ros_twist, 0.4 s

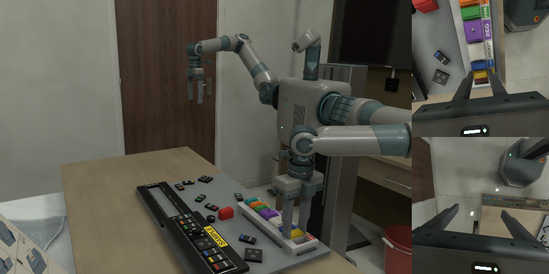R 382 -502 255, 0 0 -100, 0 100 0, 128. L 484 481 52, 0 0 -100, -100 -5 0, 44. Base. Camera 1018 1086 545, -39 -88 -28, -92 40 1

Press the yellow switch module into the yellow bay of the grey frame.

right_twist: {linear: {x: 0.001, y: 0.001, z: 0.000}, angular: {x: 0.00, y: 0.00, z: 0.00}}
right_gripper: {position: 0.128}
left_twist: {linear: {x: 0.002, y: 0.002, z: 0.029}, angular: {x: -0.01, y: 0.01, z: 0.00}}
left_gripper: {position: 0.056}
cmd_vel: {linear: {x: 0.000, y: 0.000}, angular: {z: 0.000}}
